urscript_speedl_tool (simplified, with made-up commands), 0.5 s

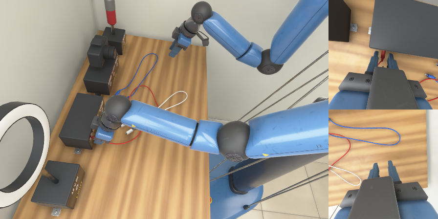R 107 609 720, -33 94 13, 10 -10 99, 28. L -157 680 316, -37 93 4, 10 0 99, 28. Base. Camera 731, 9 83 55, 99 -11 0

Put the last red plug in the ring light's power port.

right: speedl(in_tool([0.000, 0.000, 0.000, 0.00, 0.00, 0.00]), a=5)
right: rq_move(178)
left: speedl(in_tool([-0.044, 0.030, -0.107, 0.17, -0.02, -0.47]), a=5)
left: rq_move(179)
set_base([0.000, 0.000, 0.000])
